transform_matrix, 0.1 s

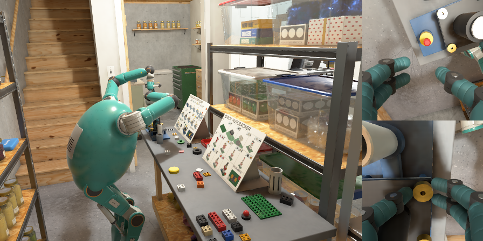R 362 191 75, 0 0 -100, -98 18 0, 23, tips 0 -21 145, 12 19 147, -12 19 147. L 441 347 242, -1 0 -100, -58 -81 0, 31, tips 0 25 145, 12 -23 147, -12 -23 147. Base. Camera -397 -1631 683, 47 84 -27, 87 -49 -3
right matrix: -0.182 -0.983 -0.002 0.362 -0.983 0.182 0.001 0.191 0.000 0.002 -1.000 0.075; gripper: 0.023; thumb: 0.000 -0.021 0.145; index: 0.012 0.019 0.147; middle: -0.012 0.019 0.147
left matrix: 0.811 -0.585 -0.006 0.441 -0.585 -0.811 0.004 0.347 -0.007 0.000 -1.000 0.242; gripper: 0.031; thumb: 0.000 0.025 0.145; index: 0.012 -0.023 0.147; middle: -0.012 -0.023 0.147
base: 0.000 0.000 0.000

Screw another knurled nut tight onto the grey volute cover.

right matrix: -0.183 -0.983 -0.002 0.362 -0.983 0.183 0.001 0.191 -0.001 0.002 -1.000 0.074; gripper: 0.017; thumb: 0.000 -0.020 0.145; index: 0.012 0.014 0.147; middle: -0.012 0.014 0.147
left gripper: 0.032; thumb: 0.000 0.024 0.145; index: 0.012 -0.024 0.147; middle: -0.012 -0.024 0.147
